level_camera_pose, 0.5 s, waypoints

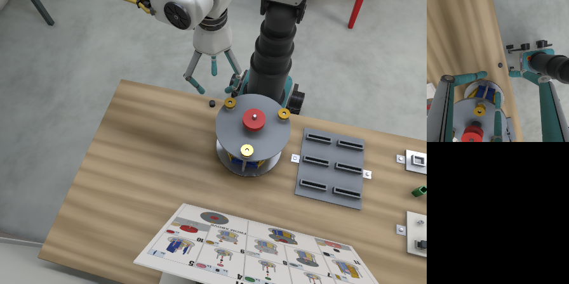R -15 610 440, 0 100 -1, 85 1 52, 59, tips 0 -36 199, 31 18 200, -31 18 199. Camera 738, -3 91 41, 100 3 0
R496653360500600499585501552059t500500500i500500500m500500500

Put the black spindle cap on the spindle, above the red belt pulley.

R494668364500600499585501552060t500501500m499501500
